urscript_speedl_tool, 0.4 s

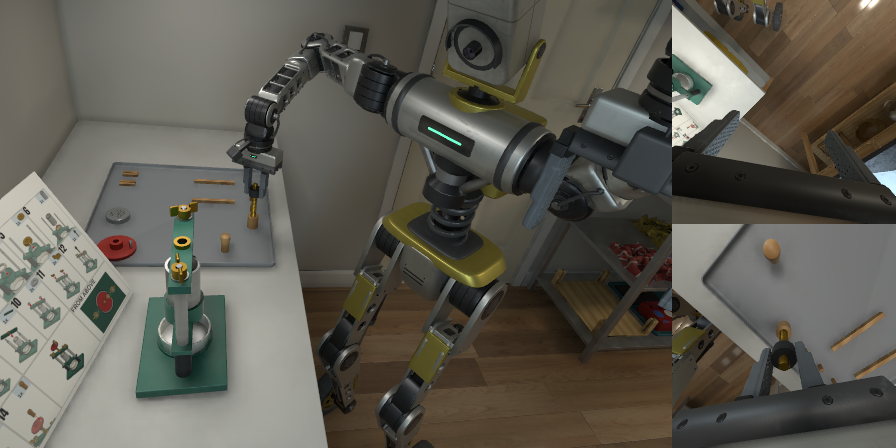R -101 623 979, 0 100 0, -95 0 32, 29. L 262 204 303, 0 100 0, 68 0 -73, 110. Base. Camera 739, 10 57 81, 99 -17 0

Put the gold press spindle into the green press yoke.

speedl(in_tool([-0.001, 0.000, -0.139, 0.00, 0.00, 0.00]), a=5) # right
rq_move(201) # right
speedl(in_tool([0.000, 0.000, 0.000, 0.00, 0.00, 0.00]), a=5) # left
rq_move(0) # left
set_base([0.000, 0.000, 0.000])
